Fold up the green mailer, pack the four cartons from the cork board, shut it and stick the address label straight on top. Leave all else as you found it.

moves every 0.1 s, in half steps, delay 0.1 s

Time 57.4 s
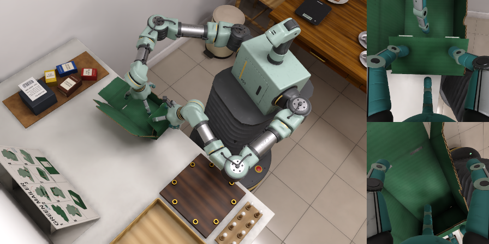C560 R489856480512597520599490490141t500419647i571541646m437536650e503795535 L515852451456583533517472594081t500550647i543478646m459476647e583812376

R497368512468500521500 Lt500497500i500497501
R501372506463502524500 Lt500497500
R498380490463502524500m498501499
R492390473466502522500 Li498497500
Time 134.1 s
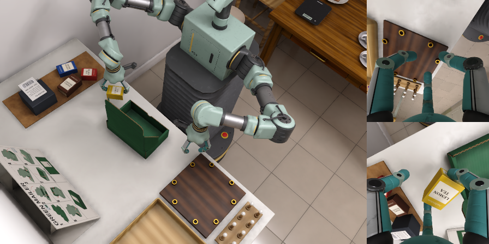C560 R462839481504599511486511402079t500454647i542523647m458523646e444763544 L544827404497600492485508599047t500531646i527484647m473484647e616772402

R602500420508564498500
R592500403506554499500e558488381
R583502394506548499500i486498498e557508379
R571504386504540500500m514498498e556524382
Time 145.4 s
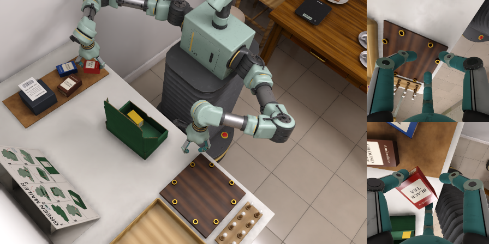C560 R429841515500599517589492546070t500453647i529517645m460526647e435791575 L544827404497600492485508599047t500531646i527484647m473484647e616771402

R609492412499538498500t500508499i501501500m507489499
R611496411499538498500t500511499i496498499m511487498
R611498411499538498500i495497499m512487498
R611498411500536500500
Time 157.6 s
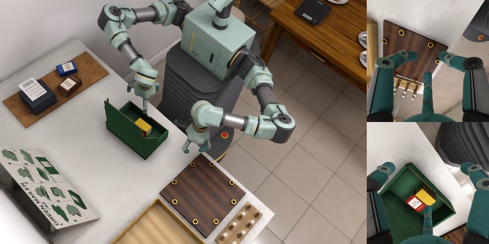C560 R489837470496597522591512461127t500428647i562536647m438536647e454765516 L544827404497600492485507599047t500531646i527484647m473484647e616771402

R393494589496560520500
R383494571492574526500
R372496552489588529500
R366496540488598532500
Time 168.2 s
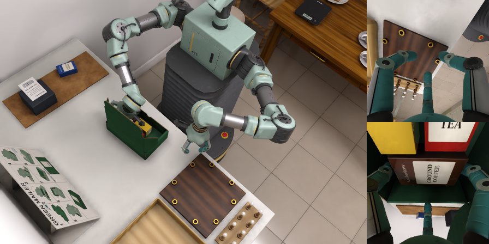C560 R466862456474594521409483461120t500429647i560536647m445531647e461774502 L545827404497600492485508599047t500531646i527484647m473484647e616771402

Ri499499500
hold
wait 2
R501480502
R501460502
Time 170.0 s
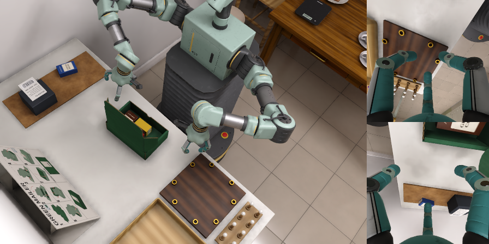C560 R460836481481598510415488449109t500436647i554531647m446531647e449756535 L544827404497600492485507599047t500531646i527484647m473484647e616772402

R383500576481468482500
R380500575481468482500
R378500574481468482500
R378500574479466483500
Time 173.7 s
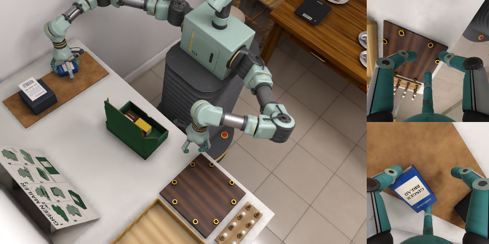C560 R397864517512597477446488417100t500440647i547527647m449530647e436797583 L544827404497600492485508599047t500531646i527484647m473484647e616772402

Rt500508500i490494500m511493500
Rt500513500i489494499m513491499
Rt500514499i492495498m512489498
Rt500511500i496498499m509488499
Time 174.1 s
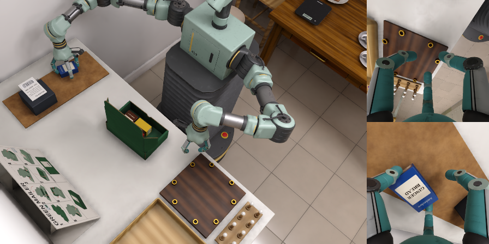C560 R397864517512597478446488417088t500442647i537521647m455530647e436797583 L544827404497600492485508599047t500531646i527484647m473484647e616772402

Rt500508499i502501500m505488499
Rt500506500i505503501m503489500
Rt500505500i506504501m503491500
R503492501t500505500i505503500m503493500
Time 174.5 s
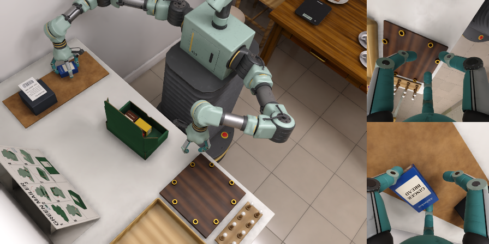C560 R397864517512597477446488417086t500442646i535520646m453530647e436797582 L544827404497600492485508599047t500531646i527484647m473484647e616772402

R503472501t500504500i504502500
R502448499i503502500m504494500
R507426497
R515412493500498500500t500505500i500500501m505493500e500462496
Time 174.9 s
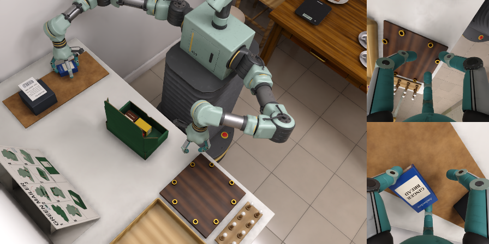C560 R397861517512597477446488417092t500442646i540523646m452530647e436796583 L544827404497600492485508599047t500531646i527484647m473484647e616772402

R534404487500494500500t500508500i497498500m507491500e502456499
R550400479501492502500t500509500i495497499m509490499e502454499
R574412468501488502500e503462501
R592432460500486500500t500507500i499500500m507491500e504466500
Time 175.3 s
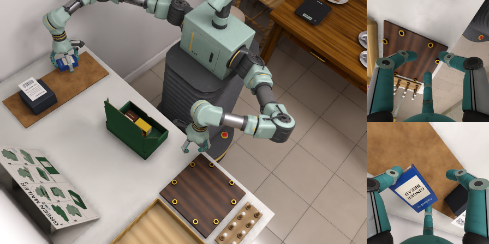C560 R400848515513597477448487416090t500442646i539522646m452529647e437790584 L544827404497600492485508599047t500531646i527484647m473484647e616771402

R608458452500484500500t500506500i502501500m505492500e501476493
R619478447500482500500t500505500i503502501m504493500
R624490445500482500500i504502500m504494500
R629496445500480500500t500504500
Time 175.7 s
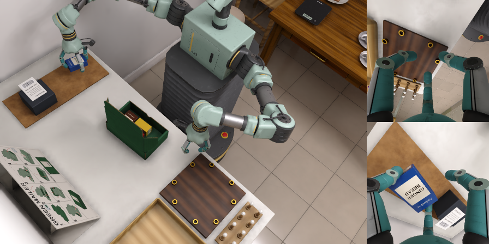C560 R415840508514597479454487412090t500442646i539522646m452529646e438786585 L544827404497600492485508599047t500531646i527484647m473484647e616772402

R629496445499480498500m503495500
R629496445499480498500t500505500m504494500
R628496443499482498500t500508500i497498500m507492500
R628496443499482498500t500509500i495497500m508491500
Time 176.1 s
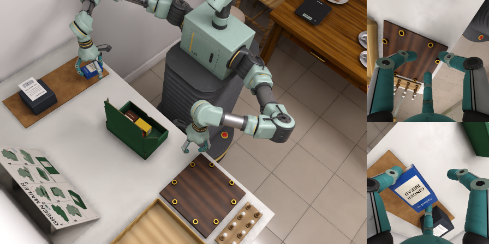C560 R435839500516597480464487408092t500441646i541524646m452529646e437784581 L544827404497600492485508599047t500531646i527484647m473484647e616772402

R628498443500480500500m509491500
R628498443500480500500t500507500i499499500m507491500
R625498442500482500500t500506500i502501500m505492500
R621498442499482498500t500505500i503502500m504493500
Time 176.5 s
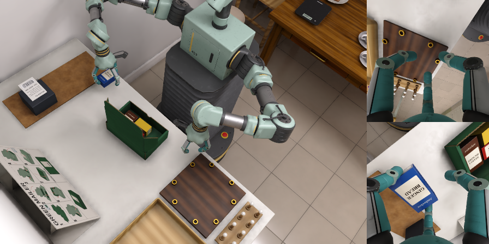C560 R454840490518597482474487404089t500442646i537521646m453530647e436782571 L544827404497600492485508599047t500531646i527484647m473484647e616772402

R609498436499486498500i503502500m504494500
R597498429499488498500t500504500i503502500
R582500420m503495500
R570502413500496500500i501500500m504494500
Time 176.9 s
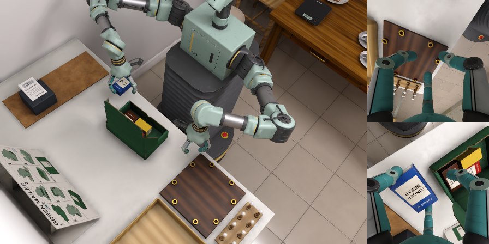C560 R472840481520597484482487403091t500442646i540523646m452530647e436779556 L544827404497600492485508599047t500531646i527484647m473484647e616771402

R561504408t500507501i497499500m507492500
R558504405t500509501i495497500m509491500
R556502406m509490500
R554502407t500507500i498499500m507491500
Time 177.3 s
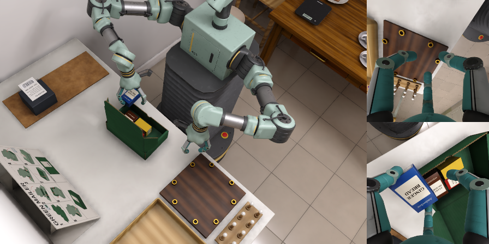C560 R482841467520597484483488402090t500442647i539523646m453530647e440778539 L544827404497600492485508599047t500531646i527484647m473484647e616771402

R553502405t500506500i501501500m505492500
R553502405t500505500i503502500m504493500
R553504405t500504500i504502500
R554504407m504494500
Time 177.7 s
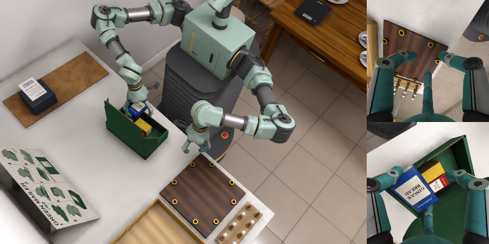C560 R490841451520597484483488402090t500442647i538522646m452530647e446777523 L544827404497600492485508599047t500531646i527484647m473484647e616771402

R554504407
R554502407t500506500i499500500m505493500
R554502407t500508500i497498500m507491500
R549502411i496498500m508491500
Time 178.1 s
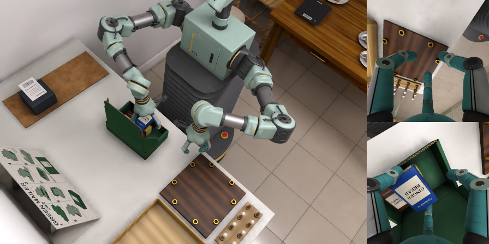C560 R499842436520597485483488402092t500442647i541523646m452530647e455778508 L544827404497600492485508599047t500531646i527484647m473484647e616771402

R537500437i498498500
R521498464t500506500i501500500m506492500
Ri502501500m505493500
Rt500505500i503502500m504494500
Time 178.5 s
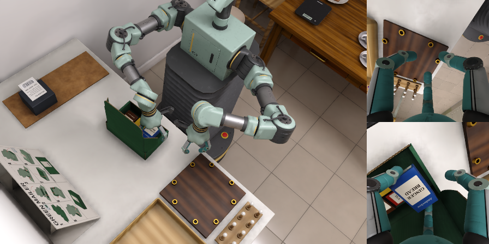C560 R505843424520597485483488402089t500442647i538522646m452529647e464780498 L545827404497600492485507599047t500531646i527484647m473484647e616771402

Rt500504500
Ri502502500
R502498504t500505500i500500501m505493500
Rt500507500i498499500m507492500
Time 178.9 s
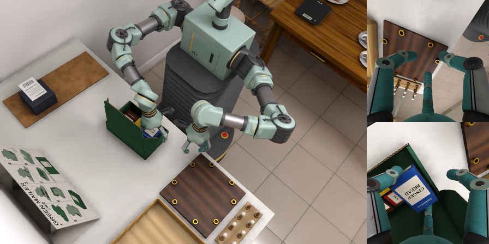C560 R505843424520597484483487402092t500441647i541524646m452530647e464780497 L544827404497600492485508599047t500531646i527484647m473484647e616771402

R500510504t500509500i495497500m509491500
R494534505500504500500m509490499
R494558505t500507500i499499500m507491499
R494574505t500506500i502501500m505492500
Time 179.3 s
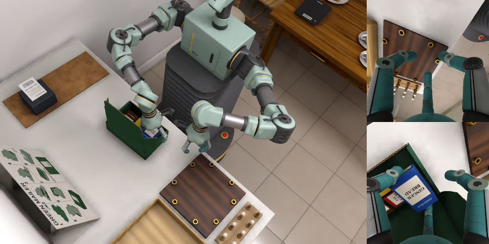C560 R505846424520597484482487402088t500442646i537521646m453529647e464781497 L545827404497600492485507599047t500531646i527484647m473484647e616771402

R497578503t500505500i503502500m504493500
R500578504i503502500m504494500
R500570504t500504500i503502500m504494500
R498562505m503495500
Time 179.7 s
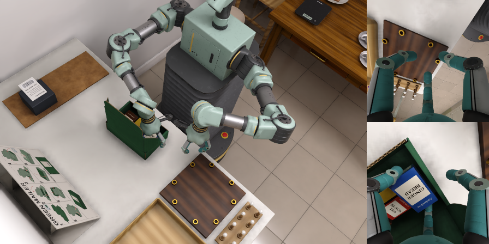C560 R505858424520597484481488403091t500442646i540523646m452530647e463789497 L544827404497600492485507599047t500531646i527484647m473484647e616771402

R498546505t500502500i501500500m502497500
Rt500501500i499499500m501500500
Rt500499500i499500500m499501500
Rt500497500i501501500m498501500
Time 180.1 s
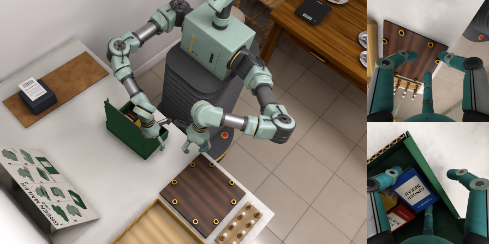C560 R504865424520597484482487403093t500441646i541523646m452531646e463795497 L544827404497600492485507599047t500531646i527484647m473484647e616771402

Rt500496500i503502500m496501500
Rt500494500i510506500m493503500
Rt500498500i512507500m495501500
Rt500501500m498499500
Ri505503500
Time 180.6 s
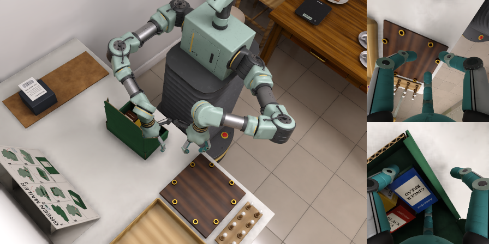C560 R504866425520597484482487403107t500435646i549528647m446533647e463795497 L544827404497600492485507599047t500531646i527484647m473484647e616771402

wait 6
R500498504
R498498505
hold
hold
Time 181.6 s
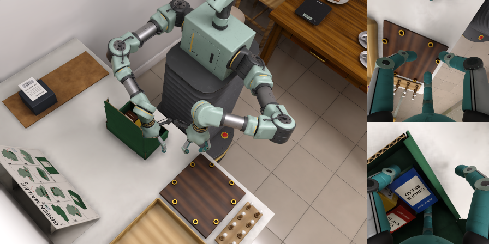C560 R504866425520597484482487403109t500437646i553531647m446531647e463795497 L544827404497600492485507599047t500531646i527484647m473484647e616771402

R499498503
R499498503
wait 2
R500478504 L492496502504492500500
R500458504 L482496499510484502500
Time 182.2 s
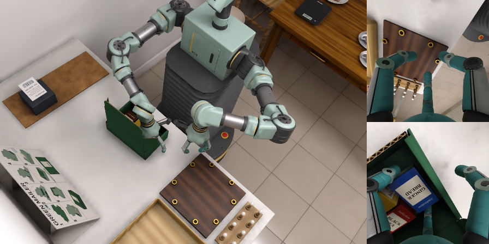C560 R504866425520597484482488403109t500437646i553531647m446531647e463795497 L544827404497600492485507599047t500531646i527484647m473484647e616771402

R501430502 L474496496513478505500
R500414504t500505500i497498500m504498500 L472496496515476504500
R508402516497496499500t500513500i490494500m511494500 L470496496515474504500
R514398535496488500500i490494500 L470496496515474504500
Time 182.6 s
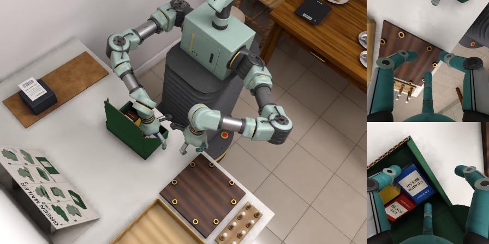C560 R504856425520597484482487403104t500440646i552530647m448530647e462790497 L541827403496600499474500597047t500531646i527484647m473484647e614772401

R528408566491478500500i490494500m510494500 L470496496515474504500
R538424593489466501500t500503500i490494500m510494500 L470496496516474506500
R538440610487460500500t500503500i490494500m510494500 L472496496516474506500
R528452617485456500500t500506500i490494500m510494500 L472498497518474505500
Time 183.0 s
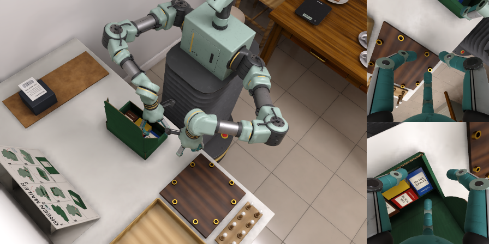C560 R508842434522596482493483402077t500451646i539523647m461523647e459780503 L536826403493600506461491592047t500531646i527484647m473484647e610774401

R498462615483456501500t500511500i490494500m510494500 L472498496517474503500
R470470613484456503500t500512500i495497500m504497500 L470496496517474503500
R440478609484456503500t500512500i496498500m504497500 L470496496515474504500
R419484606484456503500t500502500i495497499m505498499 L470496496515474504500
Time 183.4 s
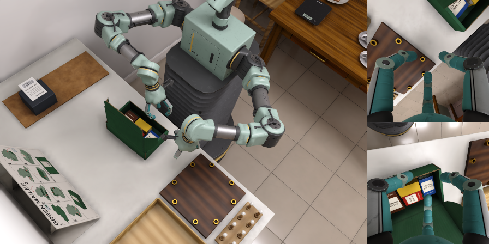C560 R508837452525594479516474405054t500463646i529517647m470517647e450778516 L531827402490598515449482584047t500531646i527484647m473484647e607776400

R407488604481456502500t500504499i490494498m510494498 L472496496516476506500
R400488603481456502500t500501500i498499500m501500500 L472498496516476506500
R398490604482456504500t500506499i497498499m503498499 L472496496516474506500
R397488602482456504500t500500501i503502501m498502501 L472496497515474504500
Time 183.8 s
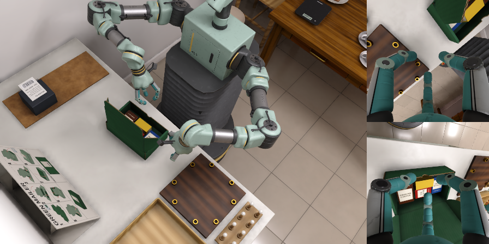C560 R494835467529592476538465414042t500467646i523513646m476514646e439783537 L527826401485597521439474575047t500531646i527484647m473484647e605779399

R398488598482456504500t500500501i504502501m497502501 L472496497515474504500
R394486591480456505500 L473498495515474504500
R387484576480456505500 L473498495515474504500
R380480560478456506500 L473498495518474505500
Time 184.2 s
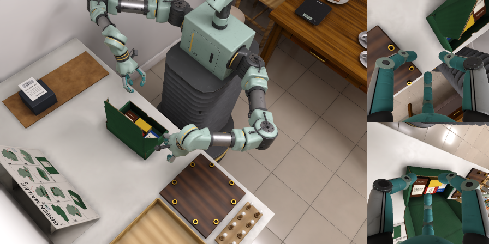C560 R478833482534590473557458430046t500468647i527515647m473516647e435790560 L522826400479594527430467563047t500531646i527484647m473484647e603781399

R376478542478458506500 L473498495518474505500
R375476525478458506500 L472498496518474505500
R385478498478458506500 L473498495515474504500
R398478470477458506500 L473496495515474504500
